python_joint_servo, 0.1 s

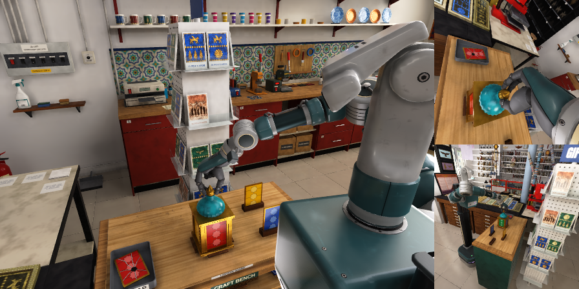R joints 118 11 -114 98 107 -33 15, 483 182 1023, 0 1 -100, 39 92 1, 20, tips 13 28 124, 24 63 125, 5 63 125, -10 42 56, -22 42 51. Torso joints 669. Base. Camera -198 266 1482, 91 -15 -40, -17 -99 -2
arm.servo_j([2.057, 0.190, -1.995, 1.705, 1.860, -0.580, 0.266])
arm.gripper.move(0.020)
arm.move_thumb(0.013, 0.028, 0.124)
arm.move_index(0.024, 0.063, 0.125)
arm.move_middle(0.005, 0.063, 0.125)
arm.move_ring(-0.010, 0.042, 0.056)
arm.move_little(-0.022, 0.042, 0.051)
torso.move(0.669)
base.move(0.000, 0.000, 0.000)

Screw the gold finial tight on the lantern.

arm.servo_j([2.266, 0.062, -2.175, 1.782, 1.671, -0.482, 0.882])
arm.gripper.move(0.005)
arm.move_thumb(0.017, 0.046, 0.119)
arm.move_index(0.023, 0.053, 0.122)
arm.move_middle(0.006, 0.054, 0.121)
arm.move_ring(-0.010, 0.043, 0.056)
arm.move_little(-0.022, 0.042, 0.050)
base.move(0.000, 0.000, 0.001)
